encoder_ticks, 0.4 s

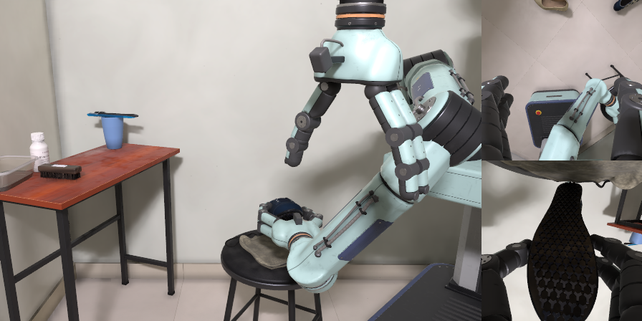R joints -28 103 -52 97 -39 83 37, 322 -441 540, -64 -77 0, 77 -64 2, 75, tips 0 -52 177, 15 48 178, -15 43 177. L joints -44 57 -24 62 -23 87 92, 638 -89 803, 0 0 -100, 0 -100 0, 152, tips 0 92 177, 15 -91 178, -15 -91 178. Torso joints 278. Camera 1125 185 956, -69 -68 -26, -70 71 1
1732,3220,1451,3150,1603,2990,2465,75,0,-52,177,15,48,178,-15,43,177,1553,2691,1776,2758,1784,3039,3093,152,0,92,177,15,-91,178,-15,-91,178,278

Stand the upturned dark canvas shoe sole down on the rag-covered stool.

1753,3262,1465,3058,1598,3056,2444,60,0,-29,173,15,30,176,-15,29,175,1553,2692,1776,2757,1784,3040,3092,152,0,92,177,15,-91,178,-15,-91,178,278
